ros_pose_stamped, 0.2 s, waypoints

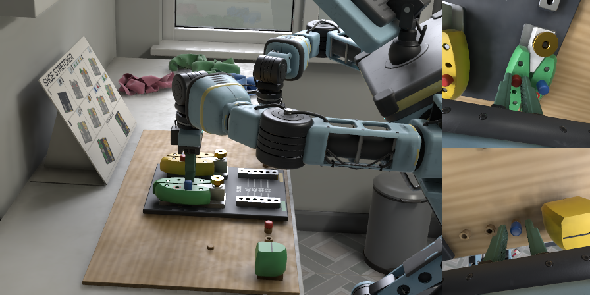R 419 -263 37, 0 0 -100, 1 -100 0, 30. L 599 55 82, 0 0 -100, 0 100 0, 16. Base. Camera 485 1466 757, 3 -92 -39, -100 -5 3
right_pose: {position: {x: 0.4190, y: -0.2629, z: 0.0369}, orientation: {x: -1.000, y: -0.003, z: -0.001, w: 0.001}}
right_gripper: {position: 0.0302}
left_pose: {position: {x: 0.5991, y: 0.0551, z: 0.0817}, orientation: {x: -0.001, y: 1.000, z: 0.000, w: 0.002}}
left_gripper: {position: 0.0162}
base: {forward: 0.0000, left: 0.0000, turn_left: 0.000}

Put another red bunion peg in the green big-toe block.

right_pose: {position: {x: 0.4192, y: -0.2629, z: 0.0369}, orientation: {x: -1.000, y: -0.003, z: -0.001, w: 0.001}}
right_gripper: {position: 0.0028}
left_pose: {position: {x: 0.5992, y: 0.0550, z: 0.0806}, orientation: {x: -0.001, y: 1.000, z: 0.000, w: 0.002}}
left_gripper: {position: 0.0312}
